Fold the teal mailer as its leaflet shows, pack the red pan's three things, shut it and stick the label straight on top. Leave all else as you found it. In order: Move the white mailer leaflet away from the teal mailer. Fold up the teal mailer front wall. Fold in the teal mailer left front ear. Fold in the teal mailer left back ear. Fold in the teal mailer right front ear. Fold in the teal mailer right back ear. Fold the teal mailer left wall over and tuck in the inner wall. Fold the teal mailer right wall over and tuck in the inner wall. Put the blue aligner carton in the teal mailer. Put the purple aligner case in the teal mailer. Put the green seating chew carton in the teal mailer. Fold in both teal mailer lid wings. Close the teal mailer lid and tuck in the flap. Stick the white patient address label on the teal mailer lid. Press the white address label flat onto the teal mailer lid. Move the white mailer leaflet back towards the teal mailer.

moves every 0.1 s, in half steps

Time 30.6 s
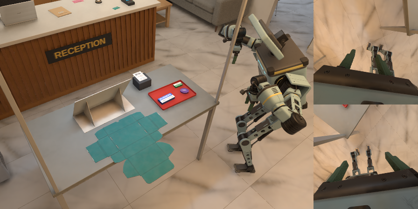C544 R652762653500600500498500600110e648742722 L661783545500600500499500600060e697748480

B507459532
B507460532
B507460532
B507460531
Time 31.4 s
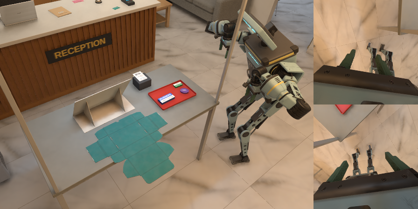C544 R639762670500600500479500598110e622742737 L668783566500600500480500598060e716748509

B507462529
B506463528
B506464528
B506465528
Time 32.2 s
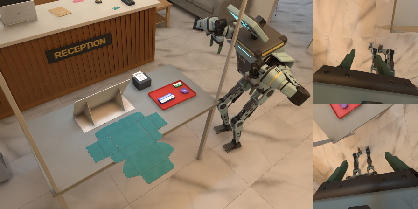C544 R624762684500600500463500593110e597742746 L670783586500600500464500593060e728748537

B505469525
B505469524
B505470523
B505471522
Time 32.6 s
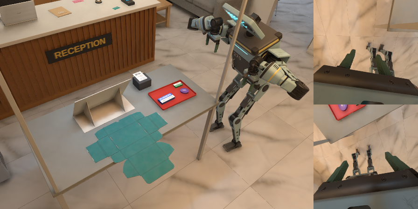C544 R618762688500600500456500590110e586742749 L671783594500600500457500590060e731748550

B505472522
B504473521
B504475520
B504476519
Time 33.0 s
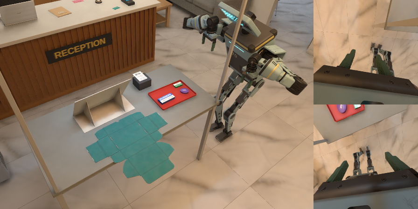C544 R611762692500600500451500587110e576742751 L671783602500600500451500587060e734748562

B504476519
B504477518
B504479517
B503480516
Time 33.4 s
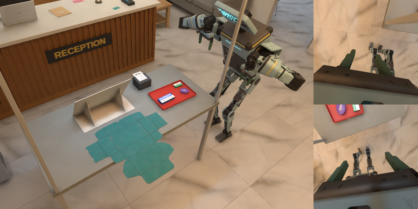C544 R606762695500600500446500584110e567742752 L670783608500600500446500584060e735748572

B503481515
B503482514
B503483513
B502484512
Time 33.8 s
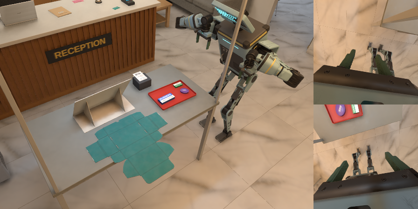C544 R601762697500600500443500582110e560742752 L669783613500600500443500582060e736748579

B502486511
B502487510
B502488509
B502489508
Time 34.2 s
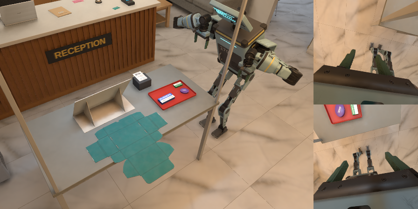C544 R598762699500600500440500580110e555742752 L668783617500600500440500580060e736748585

B501491507
B501492506
B501493506
B501494505
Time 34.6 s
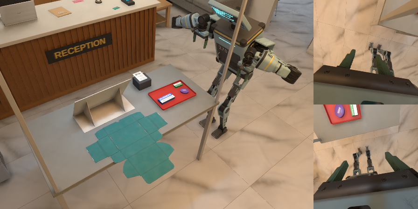C544 R596762700500600500438500579110e552742753 L668783619500600500439500579060e736748589

B501496503
B500498502
hold
hold
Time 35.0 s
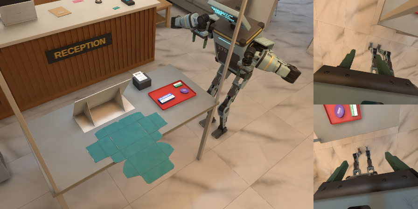C544 R595762700500600500438500578110e551742752 L668783620500600500438500579060e737748590

hold
hold
hold
B500499501
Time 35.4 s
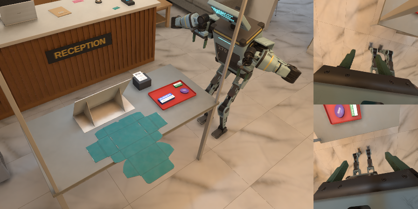C544 R595762700500600500438500578110e551742752 L668783620500600500438500579060e737748590

B500497502
B500494503
B500492504
B500490505
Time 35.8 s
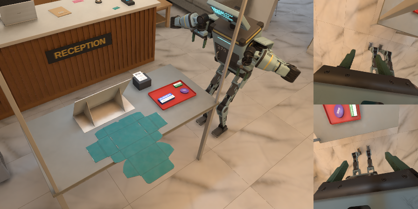C544 R594762701500600500437500578110e549742753 L668783621500600500438500578060e737748592

B500488506
B500486507
B500484508
B500481509
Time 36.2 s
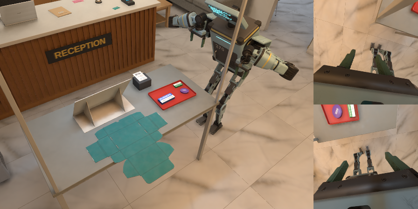C544 R591762704500600500435500576110e545742755 L666783627500600500436500577060e736748598

B500479511
B500477512
B500476513
B500474513
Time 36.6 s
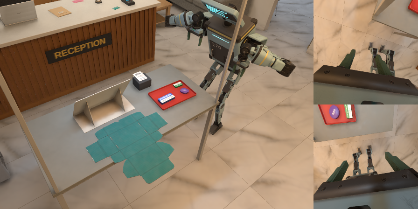C544 R585762709500600500433500574110e538742758 L663783634500600500433500574060e734748608

B500472514
B500471515
B501469516
B501467517
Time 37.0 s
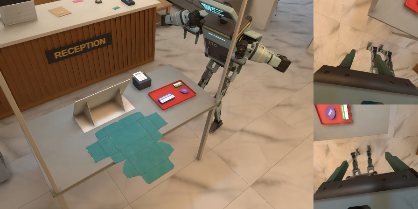C544 R578762715500600500429500571110e529742761 L659783643500600500430500571060e732748620

B500466517
B500465518
B500464518
B500463519
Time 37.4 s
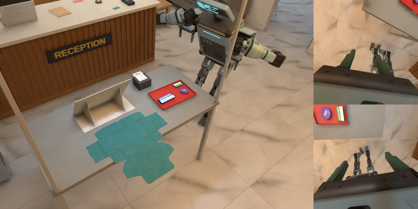C544 R569762721500600500426500567110e518742765 L654783654500600500426500567060e728748635

B501462519
B501461520
B501461521
B500461521
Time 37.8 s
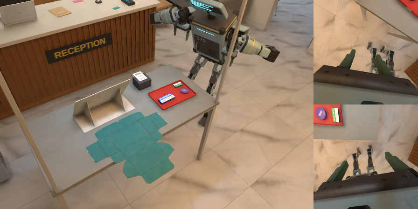C544 R559762727500600500422500562110e505742767 L648783666500600500422500562060e723748651

B500460520
B500459520
B501459521
B501460521
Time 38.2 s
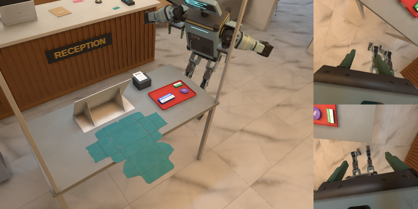C544 R548762733500600500418500557110e492742770 L641783678500600500418500557060e716748667

B501460521
B500460521
B500460520
B500460520
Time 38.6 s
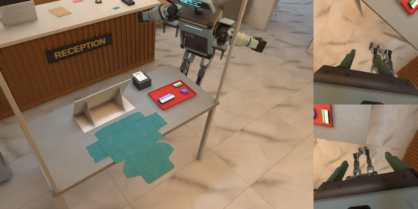C544 R537762738500600500414500552110e479742772 L633783689500600500415500552060e709748683

B501461520
B501462519
B501464518
B500465518
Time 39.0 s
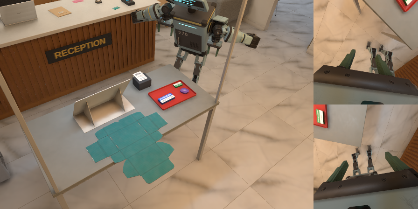C544 R526762742500600500412500547110e466742772 L625783698500600500412500547060e701748697

B500465518
B500466518
B500468517
B500469516
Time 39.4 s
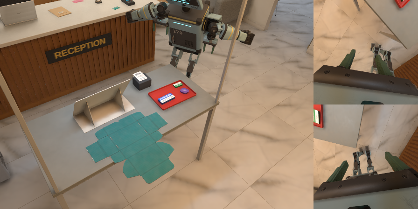C544 R517762746500600500409500542110e455742772 L617783707500600500409500542060e693748710

B501471515
B501472514
B500474513
B500476512
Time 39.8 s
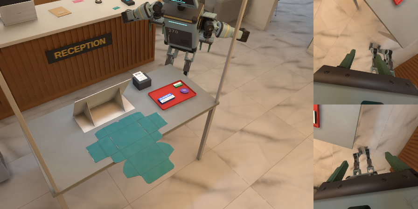C544 R508762748500600500408500538110e445742772 L611783713500600500408500539060e686748720

B500478511
B500480510
B500482510
B500484509
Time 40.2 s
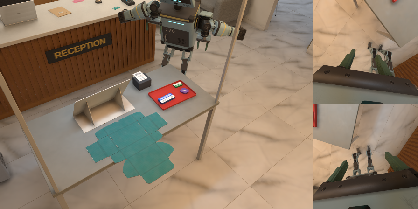C544 R503762749500600500406500535110e438742771 L606783718500600500407500536060e681748727

B500486507
B500488505
B500491505
B500493504
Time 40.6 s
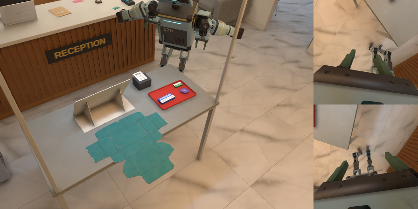C544 R499762750500600500406500534110e434742771 L603783720500600500406500534060e678748731

B500495503
hold
B500498501
B501495503
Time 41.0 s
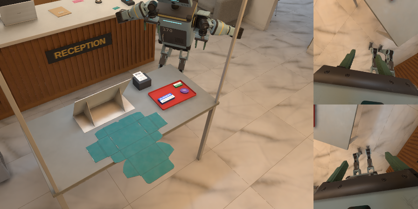C544 R499762750500600500406500533110e433742771 L603783721500600500406500534060e677748732

B503490507
B505484512
B506479516
B507474519
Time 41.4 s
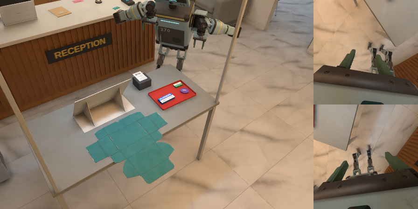C544 R494762748500600500404500530110e428742767 L599783723500600500405500530060e673748736

B508470522
B510467524
B510466525
B511465526
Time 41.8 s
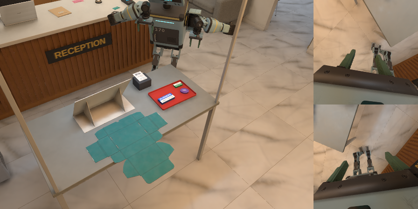C544 R484762744500600500403500522110e418742759 L591783727500600500403500523060e664748746

B511465527
B510465526
B509467525
B509469523
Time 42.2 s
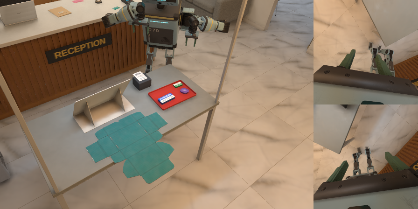C544 R474762740500600500401500515110e408742749 L582783731500600500401500515060e654748755

B508472520
B507477517
B505482514
B504487510
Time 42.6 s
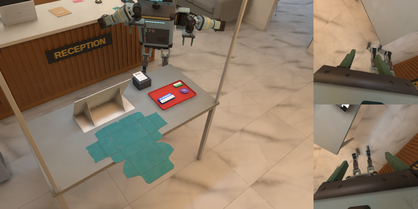C544 R468762736500600500400500510110e401742741 L577783732500600500401500510060e647748761

B502492506
hold
B501499500
B502498501
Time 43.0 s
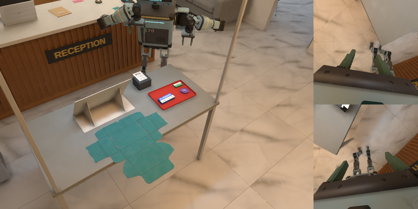C544 R468762736500600500400500509110e399742740 L576783733500600500400500510060e645748762

B504495503
B505492504
B507490505
B508489506
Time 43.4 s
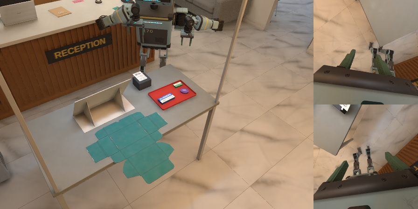C544 R465762733500600500400500508110e397742737 L573783731500600500400500508060e642748761

B509487507
B511485508
B512484509
B513482510
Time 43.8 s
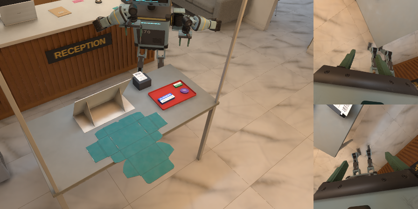C544 R460762728500600500400500505110e392742730 L568783729500600500400500506060e637748761

B514480511
B516479512
B517477513
B518476514
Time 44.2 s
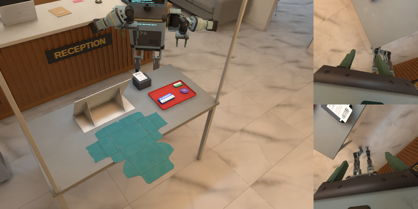C544 R454762720500600500400500502110e386742720 L562783725500600500400500502060e629748760

B519474514
B520473515
B521471516
B523470517
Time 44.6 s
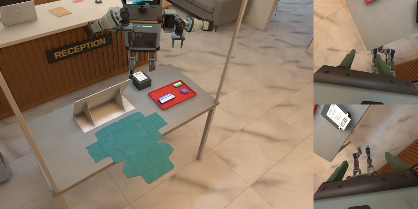C544 R445762710500600500400500497110e378742707 L553783720500600500400500497060e619748758

B524468517
B524467518
B525467519
B526466519
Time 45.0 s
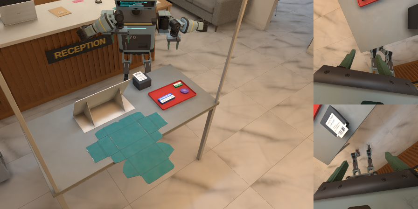C544 R436762697500600500400500491110e369742691 L543783713500600500400500492060e607748755

B526465519
B527464520
B528462521
B528462521
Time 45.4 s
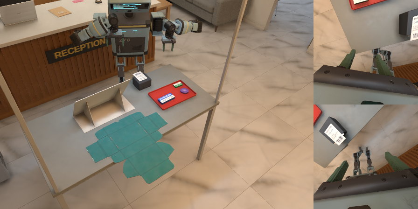C544 R427762682500600500401500485110e360742672 L532783705500600500401500486060e594748750

B529462521
B530461522
B529460522
B529460522
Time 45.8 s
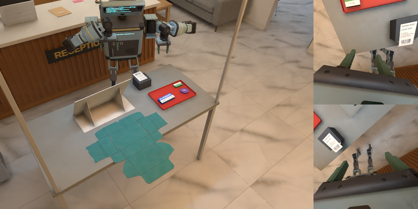C544 R418762666500600500402500479110e352742652 L522783696500600500402500479060e580748745

B530460522
B531460523
B531460523
B530460522
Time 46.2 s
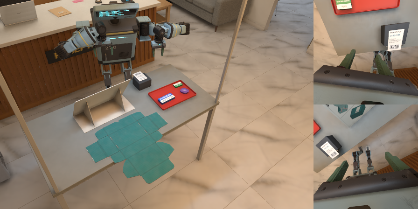C544 R410762648500600500404500472110e345742630 L511783685500600500404500473060e566748739

B530460522
B530460522
B530460522
B529461522
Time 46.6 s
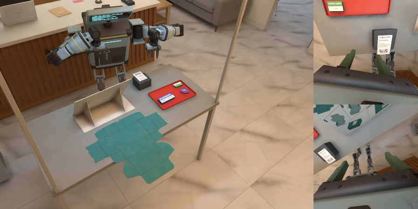C544 R403762631500600500406500466110e340742608 L502783674500600500406500466060e553748731

B529461522
B529461522
B529462521
B528463520
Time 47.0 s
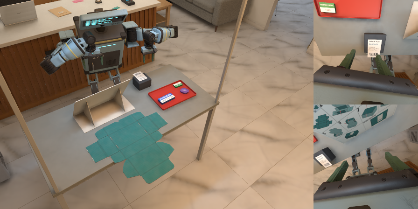C544 R397762613500600500408500460110e336742586 L493783663500600500408500460060e541748723

B527464520
B526465520
B525466519
B525466519
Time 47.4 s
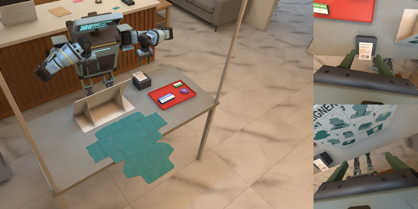C544 R393762597500600500411500454110e333742566 L486783653500600500411500455060e530748715

B524467518
B524468518
B523470517
B521472516
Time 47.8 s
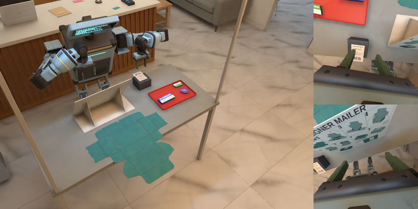C544 R391762583500600500414500450110e332742548 L480783643500600500413500450060e521748708

B520473515
B519474514
B518475513
B517477513
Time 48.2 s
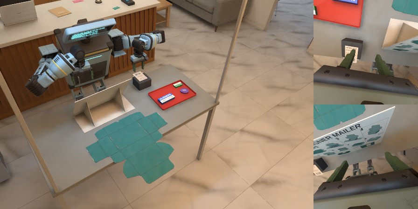C544 R389762571500600500416500446110e332742533 L476783635500600500416500446060e513748701

B516479512
B514480511
B513482510
B512484509
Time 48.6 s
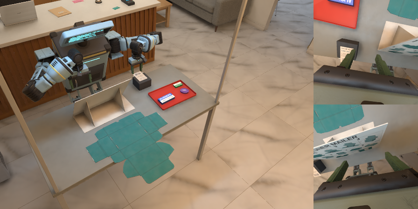C544 R388762562500600500418500443110e333742522 L473783629500600500417500444060e508748696

B511486508
B509487507
B508489506
B506491505
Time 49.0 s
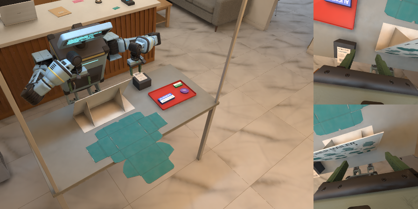C544 R388762556500600500419500442110e333742515 L471783624500600500418500442060e504748692

B505493504
B504495503
B503497502
hold
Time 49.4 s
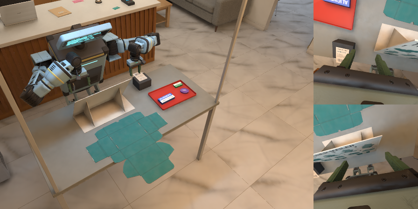C544 R388762554500600500419500441110e333742512 L471783623500600500419500441060e503748691

hold
hold
R530502509503534512488e517458510
R562504517510570524476e536412526 Le502500501
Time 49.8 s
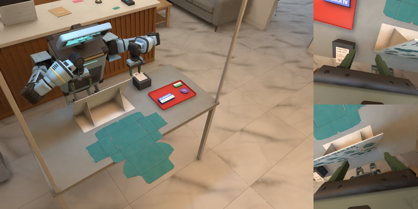C544 R392762555494600503411495456097e335739512 L470783623500600500419500441060e503748691

R578504522512584528500e544396539
R578504522512584528484e551418542
R578504522510584527500e564454538
R578504522510584527488e570484533
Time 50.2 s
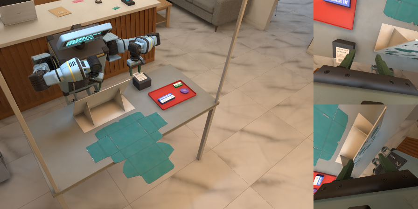C544 R409763560478596520404475515067e347722521 L471783623500600500419500441060e503748691

R580504523510586527500e569498530
R577508523513584527488e558506525
R559526521516584522500e528518505
R538542515518578516500e496530485
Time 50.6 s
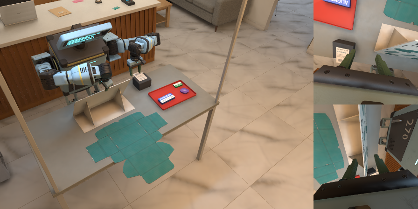C544 R423767565481588543437455564050e358723525 L471784623500600500419500441060e503748691

R517532507513548509500e485522484
R504510501506518502500
hold
hold
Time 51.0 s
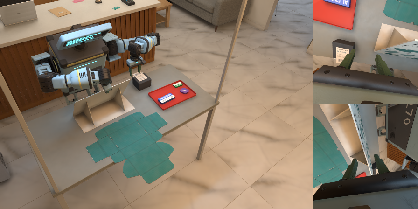C544 R424770565485586549448451570050e357726523 L471783623500600500419500441060e503748691

R494518508500498500495
R488532516500498500491
R486538519
R489536519500500500495
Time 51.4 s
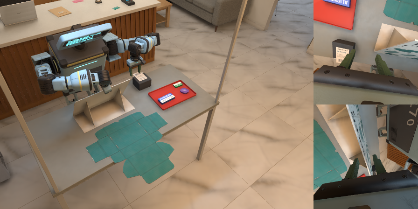C544 R422776569485586549448451570036e356728522 L471783623500600500419500441060e503748691

R488538521
R489536519
R493522510
hold
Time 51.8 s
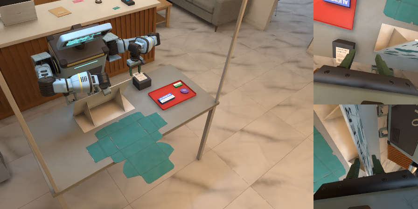C544 R420782572485586549448451570036e355731521 L471783623500600500419500441060e503748691

hold
R500500500500500500464
hold
hold
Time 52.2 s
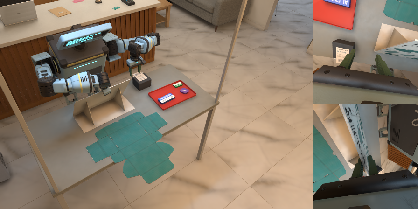C544 R420782572485586549448451570008e355731521 L471783623500600500419500441060e503748691

hold
hold
R500500500
hold
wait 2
